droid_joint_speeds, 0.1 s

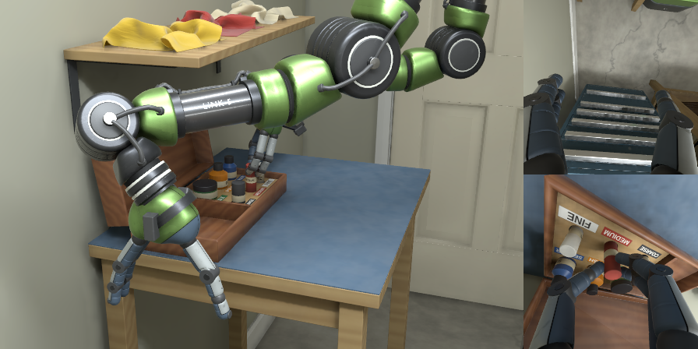R joints -27 5 84 -41 -71 -80, 550 -54 85, 29 18 -94, -53 85 0, 16, tips 0 -16 145, 12 15 146, -12 18 146. L joints 41 32 54 -28 -115 -46, 442 593 125, 0 0 -100, -100 0 0, 126, tips 0 75 145, 12 -74 147, -12 -74 147. Torso joints 789. Base. Camera 92 1270 559, 30 -90 -33, -95 -31 0

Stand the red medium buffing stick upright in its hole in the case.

[-0.02, 0.01, -0.06, -0.02, 0.03, 0.05, 1.00, 0.000, 0.000, 0.000, 0.000, 0.000, 0.000, 0.000, 0.000, 0.000, 0.00, 0.00, 0.00, 0.00, 0.00, 0.00, 0.00, 0.000, 0.000, 0.000, 0.000, 0.000, 0.000, 0.000, 0.000, 0.000, 0.000, 0.000, 0.000, 0.00]
